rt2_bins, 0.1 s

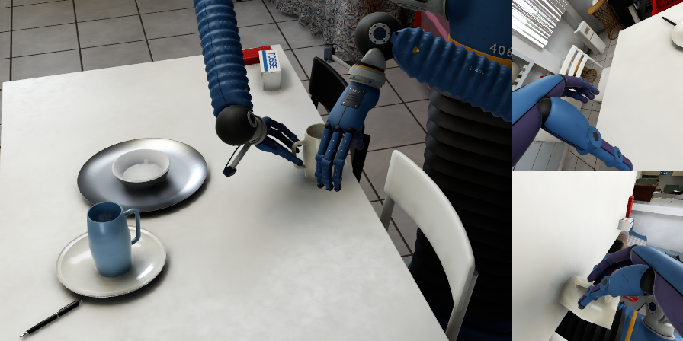R 520 -335 791, -49 57 -66, -69 -71 -10, 30, tips 15 19 145, 23 64 142, 6 64 142, -11 65 137. L 781 -79 1015, 0 0 -100, -100 0 0, 116, tips 15 27 139, 23 -111 142, 6 -111 142, -10 -112 137. Camera 1933 496 1894, -68 -45 -57, -53 85 -4

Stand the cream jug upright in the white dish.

0 128 128 128 128 128 128 188 128 128 128 128 128 128 128 128 128 128 128 128 128 128 128 128 128 128 0 128 128 128 128 128 128 128 128 128 128 128 128
